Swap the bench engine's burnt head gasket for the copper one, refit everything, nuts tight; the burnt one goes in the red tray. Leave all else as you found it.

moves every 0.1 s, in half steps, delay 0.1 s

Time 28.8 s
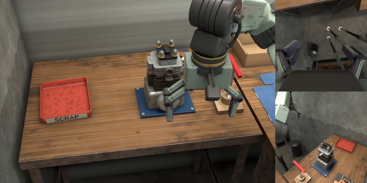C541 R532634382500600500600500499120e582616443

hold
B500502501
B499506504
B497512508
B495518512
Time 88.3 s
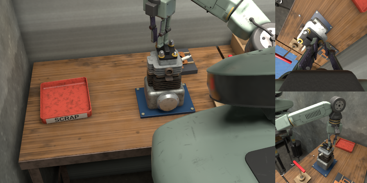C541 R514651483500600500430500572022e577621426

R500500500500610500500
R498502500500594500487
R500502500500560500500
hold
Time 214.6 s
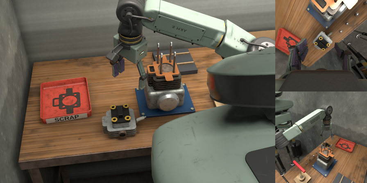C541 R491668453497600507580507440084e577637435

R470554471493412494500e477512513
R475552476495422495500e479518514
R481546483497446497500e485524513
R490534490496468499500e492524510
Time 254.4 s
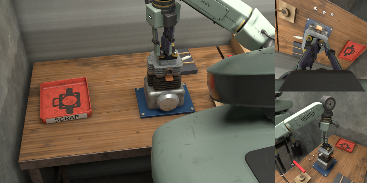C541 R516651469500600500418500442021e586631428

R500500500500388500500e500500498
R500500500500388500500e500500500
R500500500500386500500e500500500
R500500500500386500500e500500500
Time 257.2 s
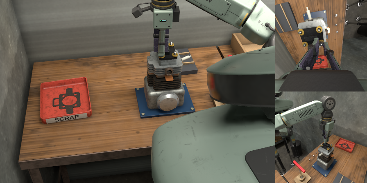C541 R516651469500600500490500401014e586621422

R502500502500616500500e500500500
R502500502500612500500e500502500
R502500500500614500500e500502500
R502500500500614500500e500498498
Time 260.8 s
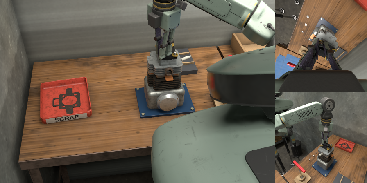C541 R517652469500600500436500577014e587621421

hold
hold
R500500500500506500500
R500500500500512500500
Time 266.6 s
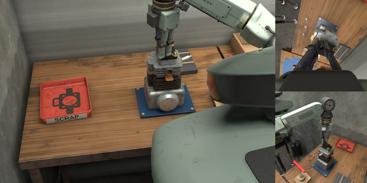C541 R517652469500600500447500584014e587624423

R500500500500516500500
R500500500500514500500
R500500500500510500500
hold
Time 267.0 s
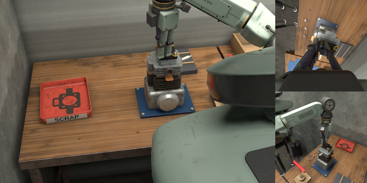C541 R517652469500600500455500589015e587623423

hold
R504500501500506500500
R504500501500510500500
R504500501500514500500
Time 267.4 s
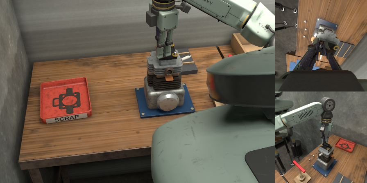C541 R516652469500600500459500591013e587623422

R504500501500514500500e500500500
R504500499500516498500
R504500499500514498500
hold
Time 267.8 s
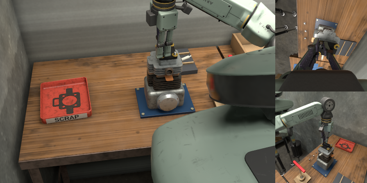C541 R516652469499600500468499595013e587623422

R504500499498504500500
hold
hold
R504500499500506498500
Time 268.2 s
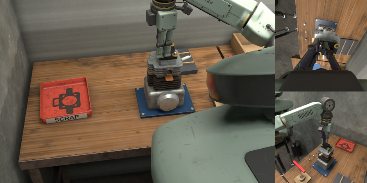C541 R516652469499600500471500596013e587622422

R504500499500512498500
R504500499500520498500
R504500499498524500500
R504500499498516500500
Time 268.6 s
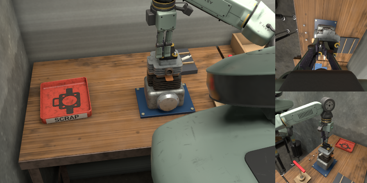C541 R516652469500600501479499598013e587621421

hold
R504500499500502498500
hold
R504500499500504498500
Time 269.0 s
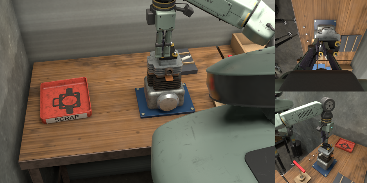C541 R516652469499600500486500599013e587620420

R504500499500514500500
R504500499498522500500
R504500499498522498500
R504500499500516498500
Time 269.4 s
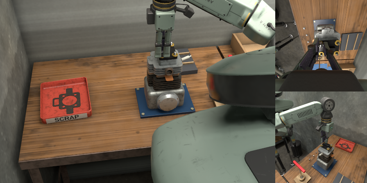C541 R516652469499600500495500600013e587620420

hold
hold
R504500499498498498510
R504500499498496498508
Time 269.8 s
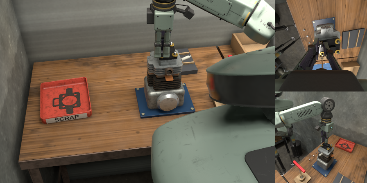C541 R516652469499600501502499600013e587619419

R502494498500496500500
R500488500500492500500
R500490502500460500500
R500496502500424500500
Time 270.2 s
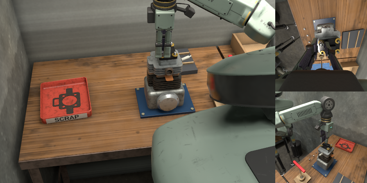C541 R517651469500600500498500600021e587619419

R500502502500406500500e500538529
R500502500500408500500
R498506500500440500500
R498510500500474498500
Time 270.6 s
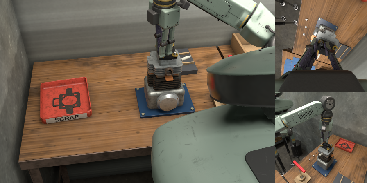C541 R517651469500600500441500581021e587625424

R500510500500492498500
hold
hold
R500498500500502500479
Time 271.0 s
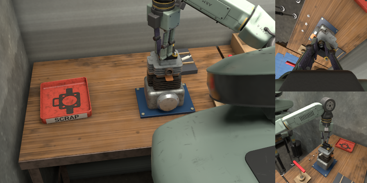C541 R516652469500600500432500573021e587627425

hold
hold
hold
hold
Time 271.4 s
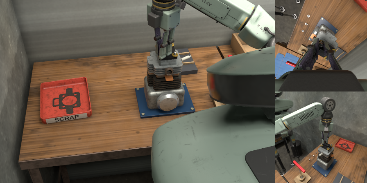C541 R516652469500600500432500574014e587626425

hold
hold
hold
R500500500500508500500
R500500500500518500500
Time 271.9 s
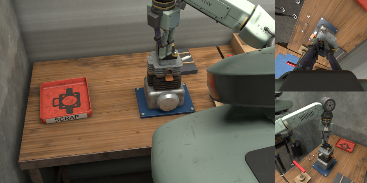C541 R516652469500600500433500574014e587626425

R500500500500520500500
R500500500500516500500
R500500500500510500500
hold
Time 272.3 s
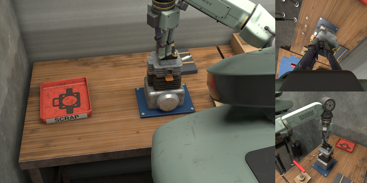C541 R516652469500600500442500581014e587625424

hold
R502500500500508500500
R502500500500514500500
R502500500500516500500
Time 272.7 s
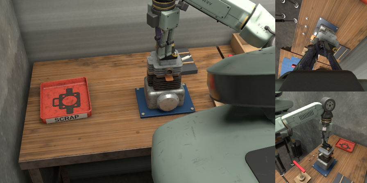C541 R516652469500600500444500583014e587625424

R500500500500514500500
R500500500500514500500
R500500500500514500500
R500500500500510500500
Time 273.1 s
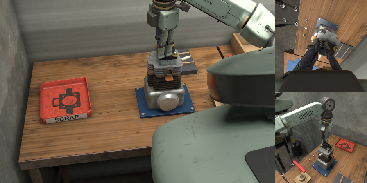C541 R517652469500600500453500588014e587624423

hold
hold
R500500500500502500510
R500500500500502500506
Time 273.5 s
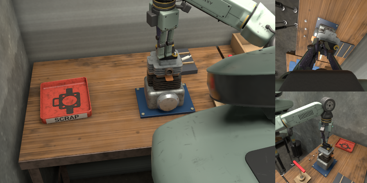C541 R517652469500600500457500590015e587623423

hold
hold
R500498500
R500480500
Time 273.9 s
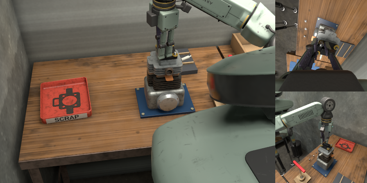C541 R517652469500600500457500590021e587623423

R499462496500494500515
R495464476500470500500e496498501
R494480456500442500500e509514504
R494502452500420500500e516528510
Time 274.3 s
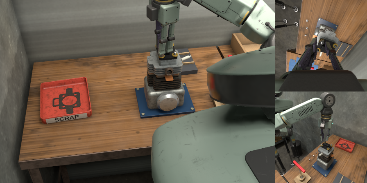C541 R516646467500600500449500586028e586622422

R496520454500408500500e517540516
R495544456500404500500e523540509
R495564458500406500500e526538504
R495580460498404500500e531534499
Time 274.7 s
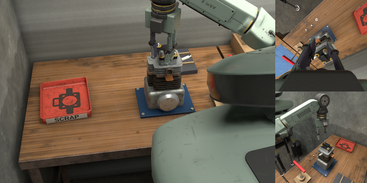C541 R515650457500600501408500539036e590629424

R494588464498408500500e529536500
R495588466500406500500e527534498
R497584469500404500500e526530495
R496578470498404500500e523532499
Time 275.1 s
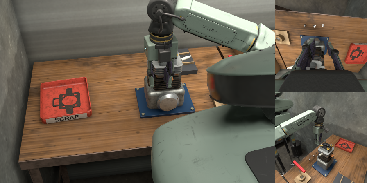C541 R514668449500600501404500471036e596637424

R496580470498404500500e519524496
R496580470500406500500e516534502
R498576473500410500500e512552511
R497566479500430502500e511542507
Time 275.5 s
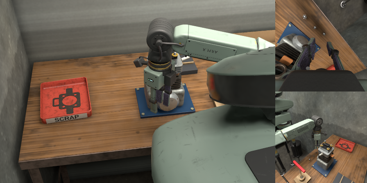C541 R513686443501600501447501415036e600643424

R497554487500454502500e509512496
R500532492500476500500e506494493
Re500496498
hold
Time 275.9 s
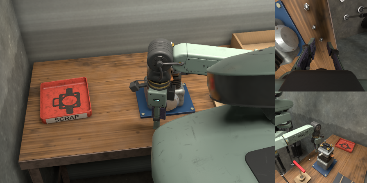C541 R513697439500600500482500402036e602647424

hold
R502516500500502500492
R502532500
R500538500
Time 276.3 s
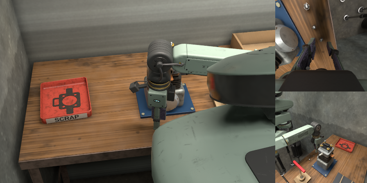C541 R513698439500600500482500402036e602648424

R500534500
R500526500
R500520500
R500512500
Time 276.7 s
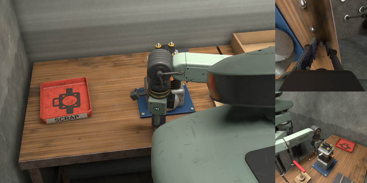C541 R513706440500600500482500402028e602651425

hold
hold
R500498500500500500480
hold
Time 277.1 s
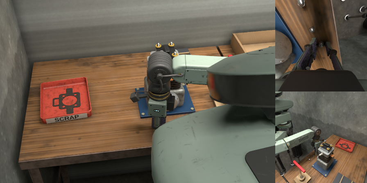C541 R513707440500600500482500402028e602652425

hold
hold
hold
hold
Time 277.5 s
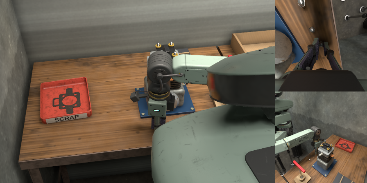C541 R513707440500600500481500402014e602652425

hold
hold
R500482502
R499460504500498500500
R502440511500486500500
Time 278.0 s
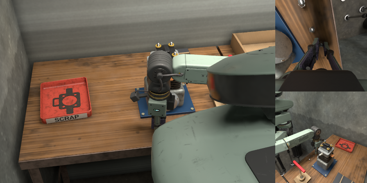C541 R513706440500600500482500402014e602651425

R506426520498474500500
R508412528498464500500
R509406533500460500500e490450490
R509404533500458500500e487442487
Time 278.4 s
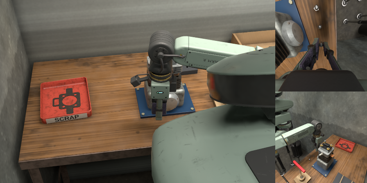C541 R514690444500600500499500400014e601646424

R509398533500458500500
R507402532500458500500
R509404535500460498500
R509400535502462498500
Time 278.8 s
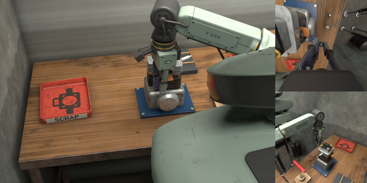C541 R516669450499600499529500404014e598637423

R509404535502466500500e471446492
R511410541500460500500e470444489
R513422550500452498500e467450491
R519458572502450498500e469470499
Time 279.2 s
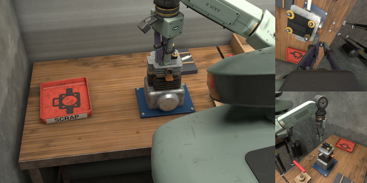C541 R518648458499600499555500416014e591628423

R523492591502454498500e474490508
R527514598502460500500e475506519
R523518589502466500500e475510521
R517524561502476498500
